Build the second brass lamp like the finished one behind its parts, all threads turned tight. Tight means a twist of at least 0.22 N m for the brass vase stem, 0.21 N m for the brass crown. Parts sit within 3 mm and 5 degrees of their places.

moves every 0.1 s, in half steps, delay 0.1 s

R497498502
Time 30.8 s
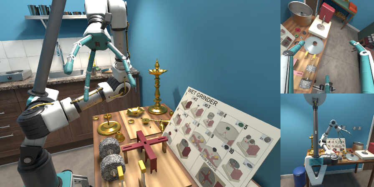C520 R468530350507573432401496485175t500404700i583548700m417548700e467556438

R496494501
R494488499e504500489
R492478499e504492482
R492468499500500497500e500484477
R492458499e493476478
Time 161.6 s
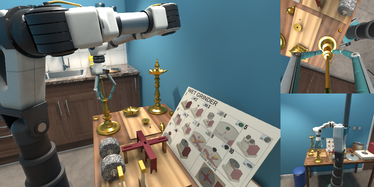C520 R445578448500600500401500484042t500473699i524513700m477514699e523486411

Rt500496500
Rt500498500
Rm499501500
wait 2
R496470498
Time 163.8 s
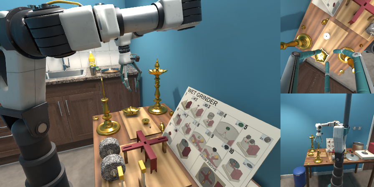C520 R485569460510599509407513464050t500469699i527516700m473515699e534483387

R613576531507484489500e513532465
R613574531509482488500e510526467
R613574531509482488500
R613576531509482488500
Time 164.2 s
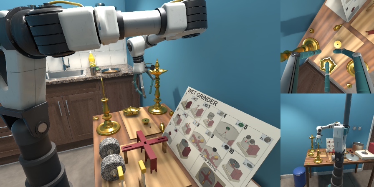C520 R505582467514598513412519456050t500469699i527516700m473515699e536489382

R613576533509484488500
R613576533509482488500
R613574533509482488500
R610572530507482489500
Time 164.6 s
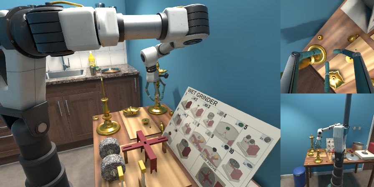C520 R525596473519596519418526448050t500469699i527516700m473515699e537494380

R603570528507484489500e496532511
R580564521507488492500e495528517
R552554515505492493500
R525536506
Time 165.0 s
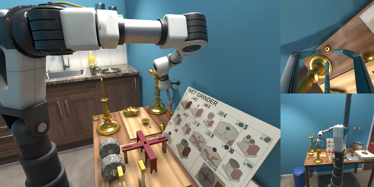C520 R543608478521595524425532442050t500469699i527516700m473515699e536499381

hold
hold
hold
hold
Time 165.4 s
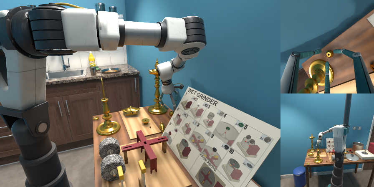C520 R546613479522594526427534441050t500469699i527516700m473515699e536501382

hold
R497496500
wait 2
R494522502i499499500m501500500
R491546505t500505499i493496498m506496499
R491558505t500502500i498499500m501499500
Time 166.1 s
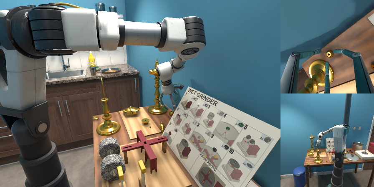C520 R546614480522594526427534441049t500469699i526515700m474515699e536501383

R495550504t500502500i497498500m503498500
R497530500t500508499i490494498m510495498
Rt500501500i498499500m502499500
R498502497t500498501i504502501m496502501
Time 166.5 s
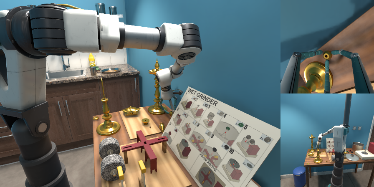C520 R546623480522594526427534441032t500476698i518511698m481511698e534505386

Rt500500501i500500501m500500501
Rt500508498i490494497m510494497
Rt500514496i482489494m518490494
Rt500499501i501501501m499501501
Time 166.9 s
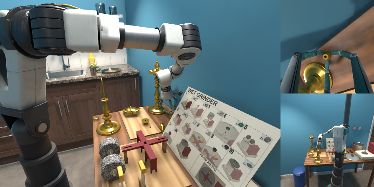C520 R546623480522594526427534441030t500477699i517510698m482510698e534506386

Rt500504499i495497499m505497499
Rt500511497i488493496m513492496
Rt500515495i482490493m518489493
Rt500514496
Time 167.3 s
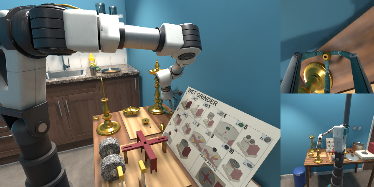C520 R546623480522594526427534441029t500477698i517510698m482511699e534506386

Ri484491494m517489494
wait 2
R496494498
R497490500
R497482500
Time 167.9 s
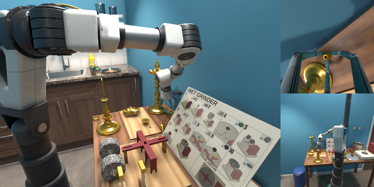C520 R546623480522594526427534441028t500478698i516510698m482511699e534506386

R497470500
R486452496
R473434491
R449416484
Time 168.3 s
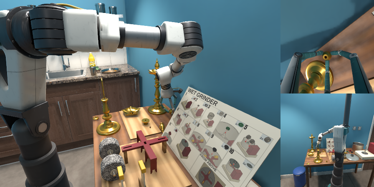C520 R545618480523594526427534441028t500478698i516510698m482511699e535504385

R426404477e511456466
R412398472e510456467
R405396470m517488493e508456471
R405396470
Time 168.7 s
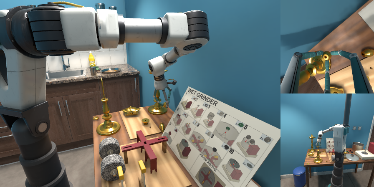C520 R534603476523594526427534441028t500478698i516510698m482511699e537497380

R404396469
R403396470
R403396470
R404396471
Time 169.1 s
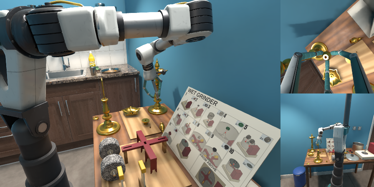C520 R518586471523594526427534441028t500478698i516510698m482511699e537491376

R405396470e497462502
R405396470e497460505
R404396469e493454513
R403396470
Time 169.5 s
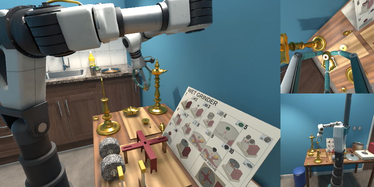C520 R502569467523594526427534441028t500478698i516510698m482511699e537485377

R403396470
R401398468
R398404468
R392414466
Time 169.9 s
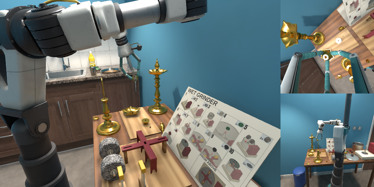C520 R486552461523594526427534441028t500478698i516510698m482511699e535477382

R383428465e470446556
R375446461t500512497m517487493e460446569
R369464460e449444581
R367480457
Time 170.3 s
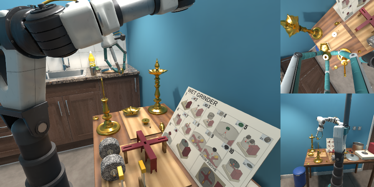C520 R467541455523594526427534441028t500478698i516510698m482510699e529467393

R371492459
R397504466
R427516476
R462514487
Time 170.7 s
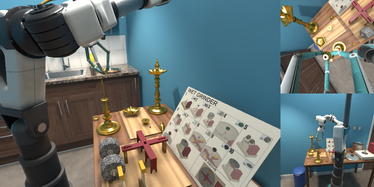C520 R447540449523594526427534441028t500478698i516510698m482510699e517459410

R482508494501500502500
R495500497
hold
hold
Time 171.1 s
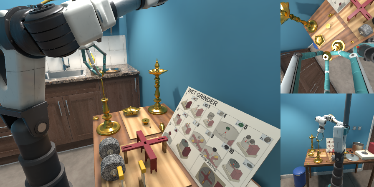C520 R444542448523594526427534441028t500478698i516510698m482510699e513459414

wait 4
R496498498
hold
hold
R495508497
R495516497
R495522497
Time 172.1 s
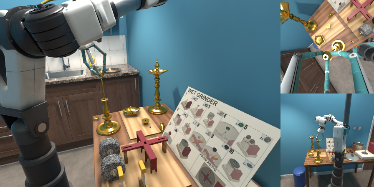C520 R444542448522594526427534441028t500478698i516510698m482510699e514459414

R495520497
R496512498
R497508500
hold
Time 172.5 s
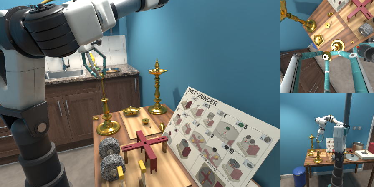C520 R444546448523594526427534441028t500477698i516509698m482510698e513461415

hold
hold
R497526500
R496556498e504528512
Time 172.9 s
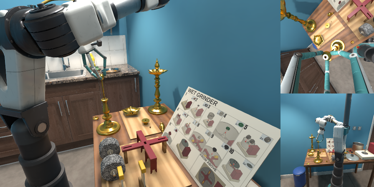C520 R444546448523594526427534441028t500477698i516509698m482510698e513461416

R496590498e500546523
R496604498e497556528
R494606499e499564528
R496596498e499560524
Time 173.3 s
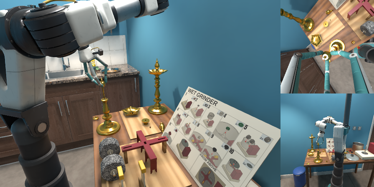C520 R444559448523594526427534441028t500477699i516509698m482510698e512467420

R496572498e500546516
R496548498t500510498i488494497m513491495
R496524498t500503499i496498499m505497498
Rt500499500i501500500m499500500
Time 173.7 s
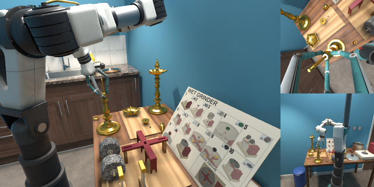C520 R444573447522594526427534441029t500477699i516509698m482510698e511476424

Rt500499500i501501500m499501501
Rt500499500i501502500m498501501
Rt500499500i502502500m498501500
Rt500496500i505503500m495503500
